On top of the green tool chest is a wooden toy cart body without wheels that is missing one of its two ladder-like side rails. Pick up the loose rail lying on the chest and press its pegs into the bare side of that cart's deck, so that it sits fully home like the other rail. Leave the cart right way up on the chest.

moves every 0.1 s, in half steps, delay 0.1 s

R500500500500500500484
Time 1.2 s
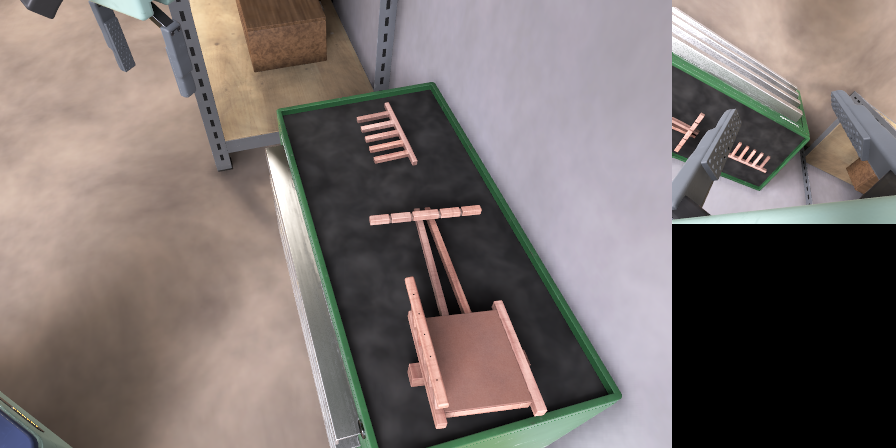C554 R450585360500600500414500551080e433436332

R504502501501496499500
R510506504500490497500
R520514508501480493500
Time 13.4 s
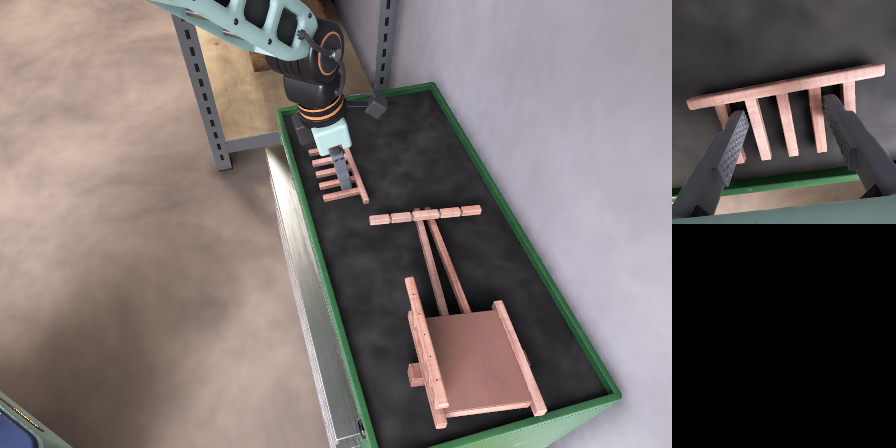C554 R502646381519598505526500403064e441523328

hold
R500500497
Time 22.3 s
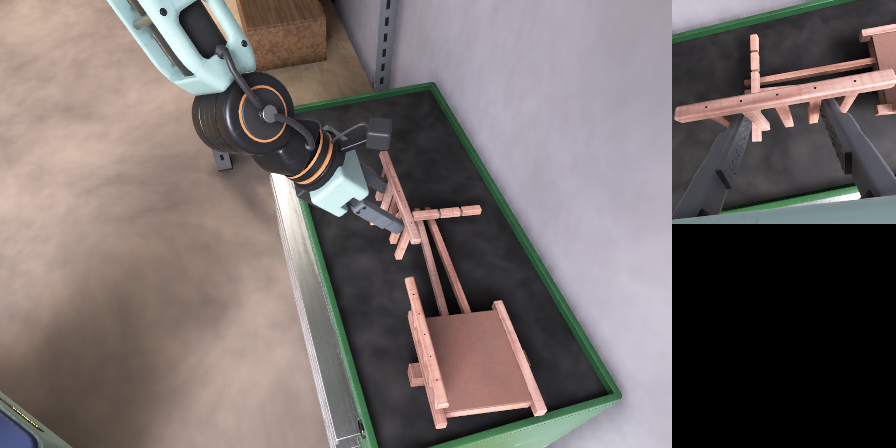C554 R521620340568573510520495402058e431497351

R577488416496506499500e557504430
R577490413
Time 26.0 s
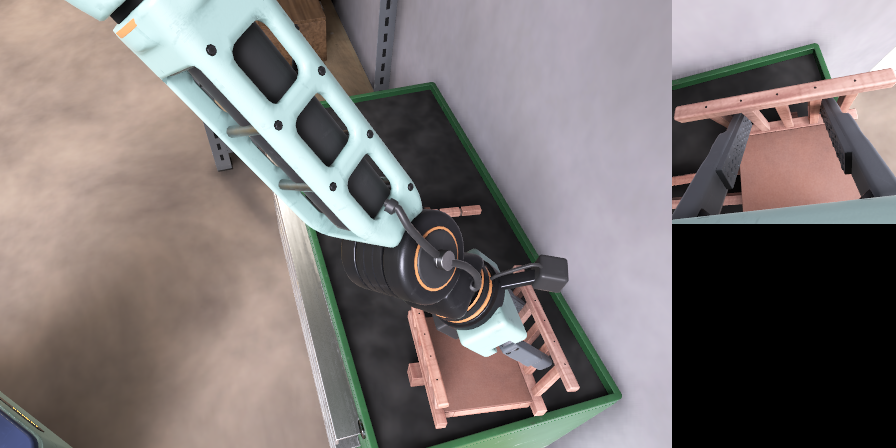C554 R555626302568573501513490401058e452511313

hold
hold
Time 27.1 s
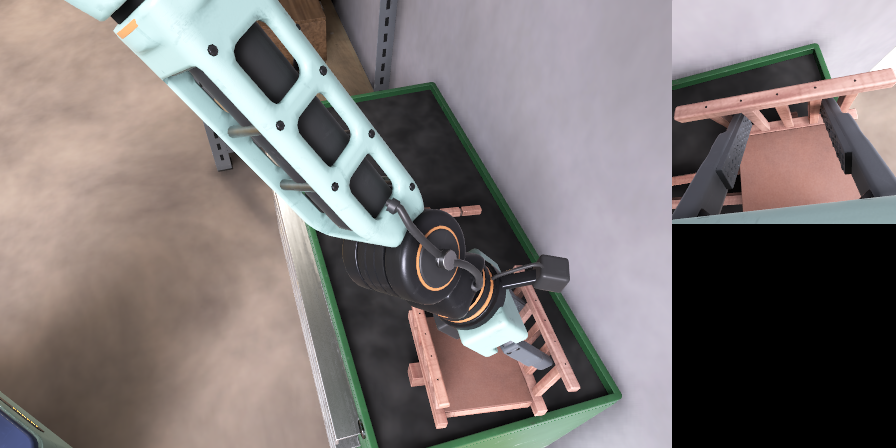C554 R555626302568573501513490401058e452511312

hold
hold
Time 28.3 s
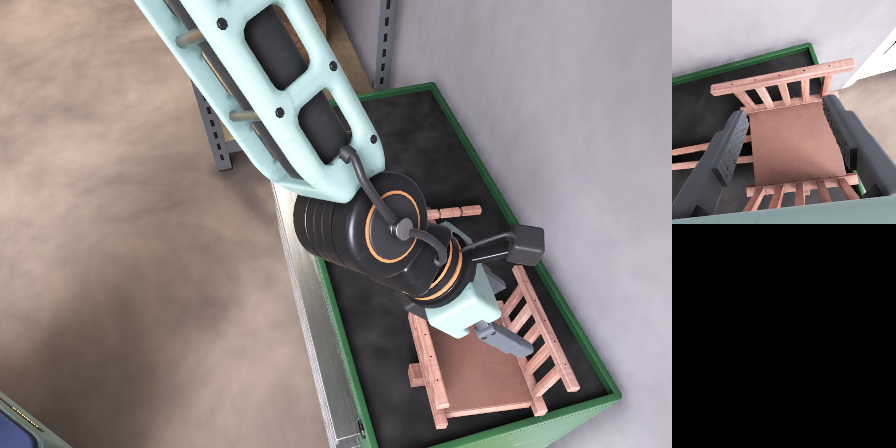C554 R543611301569573501513490401064e450489326

R432408495
R438414495e478400526
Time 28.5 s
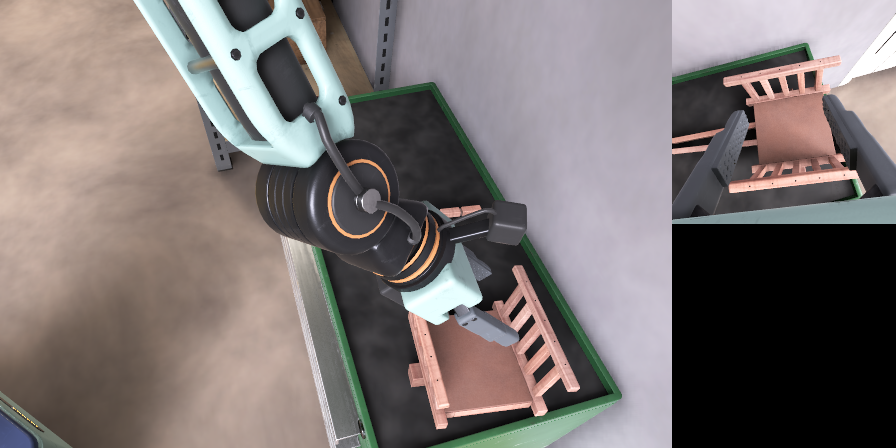C554 R539605301569573501513490401064e449484328

R450432496e482420516
R466450497e487442507
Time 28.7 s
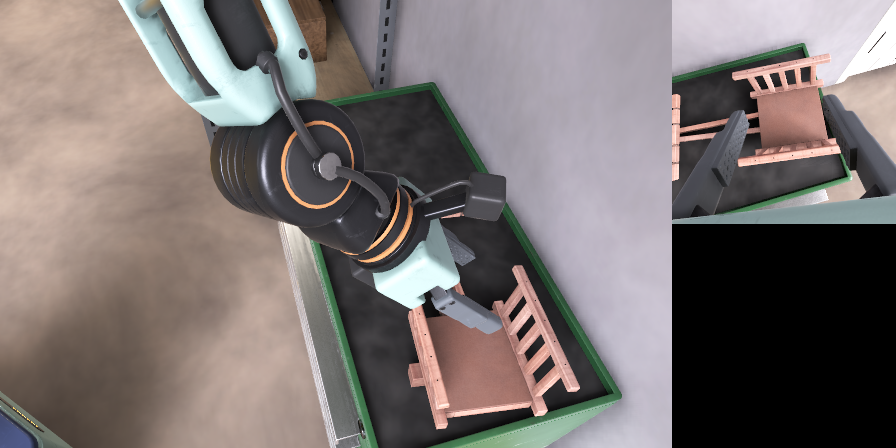C554 R533597301569573501513490401064e447475331

R482474499e492472506
R493488499e497486500
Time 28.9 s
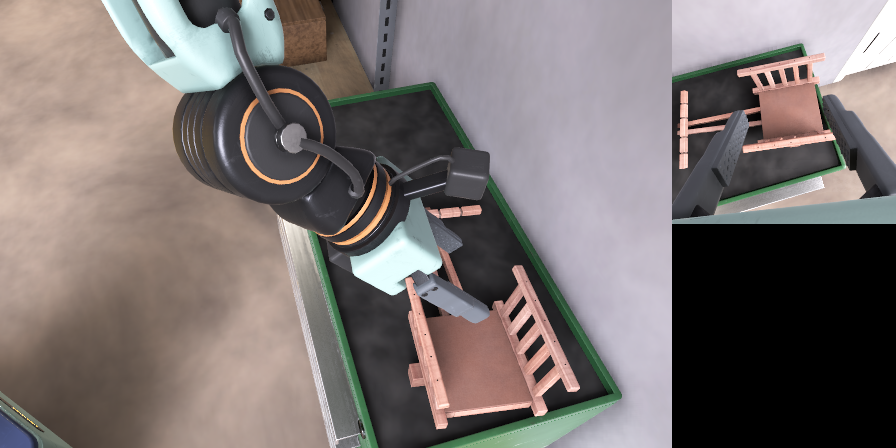C554 R529591300569573501513490401064e445468332

Re499498501
hold
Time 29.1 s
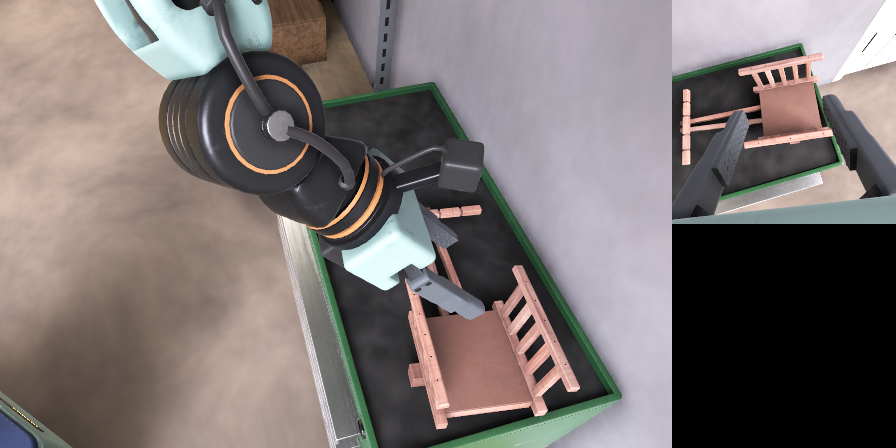C554 R528590300568573501513490401064e445468332

hold
hold
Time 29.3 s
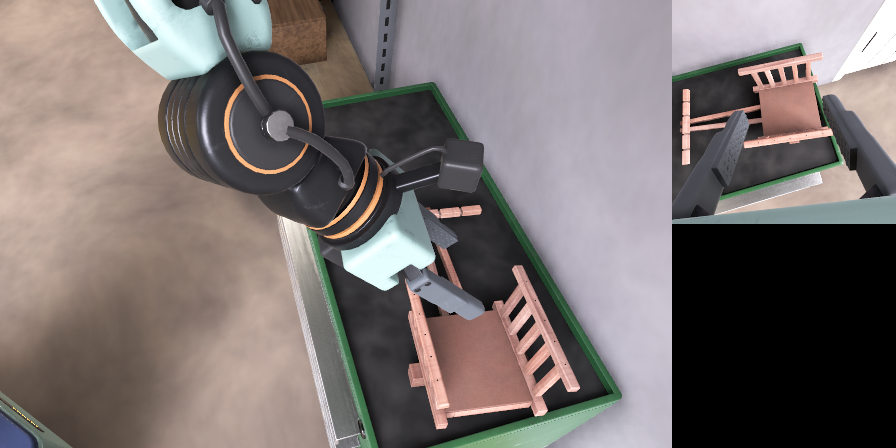C554 R528590300568573501513490401064e445468333

hold
hold
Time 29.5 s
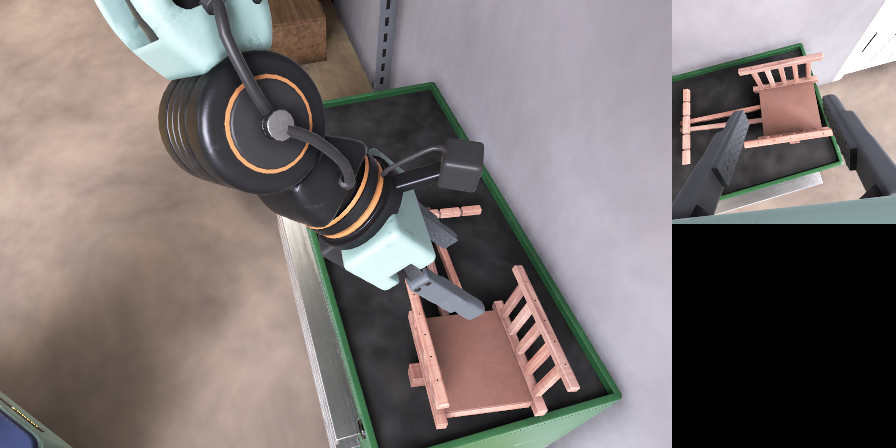C554 R528590300568573501513490401064e445468333

hold
hold
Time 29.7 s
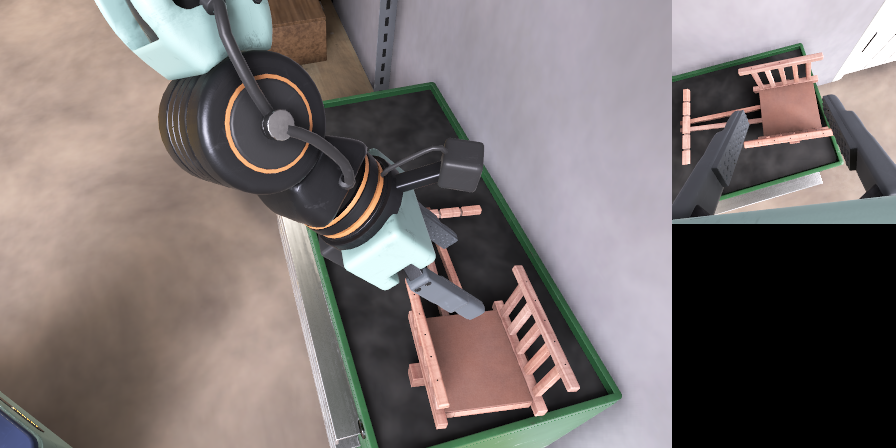C554 R528590300568573501513490401064e445468333

hold
hold
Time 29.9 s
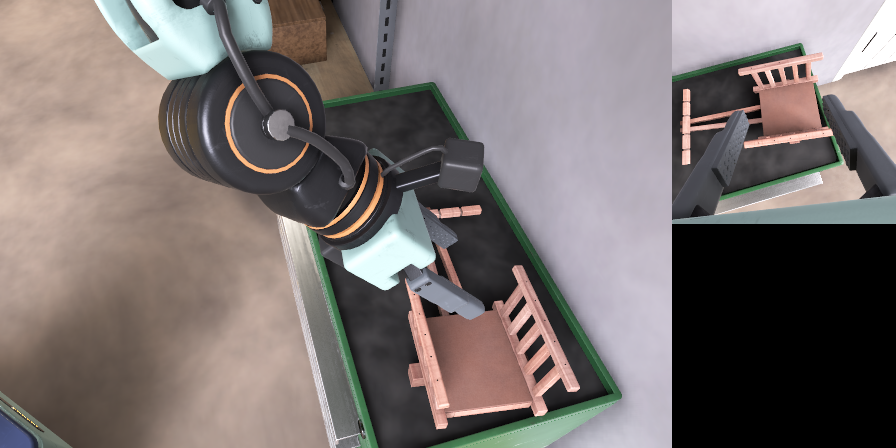C554 R528590300568573501513490401064e445468333

hold
hold
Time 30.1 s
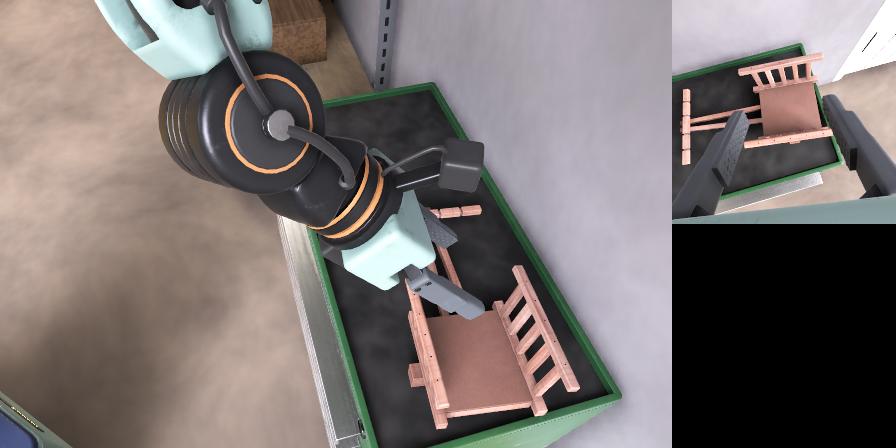C554 R528590300568573501513490401064e445468333

done
